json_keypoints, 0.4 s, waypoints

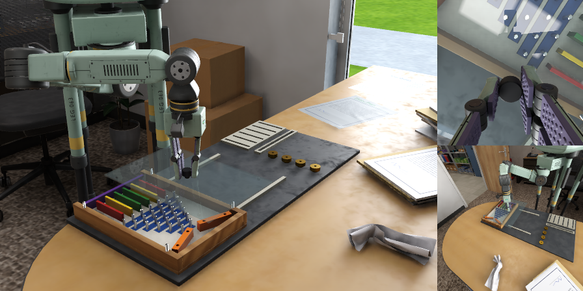R 645 143 108, 1 0 -100, -37 -93 0, 22. Base. Camera 1732 -3 668, -89 18 -42, 21 98 -1
{"arm": {"points": [644.2, 143.0, 228.1, 653.0, 162.2, 108.1, 637.3, 123.1, 108.1]}, "base": [0.0, 0.0, 0.000]}

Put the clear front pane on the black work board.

{"arm": {"points": [576.2, 230.8, 222.5, 582.6, 246.0, 102.5, 570.5, 215.7, 102.5]}, "base": [0.1, 0.0, 0.000]}
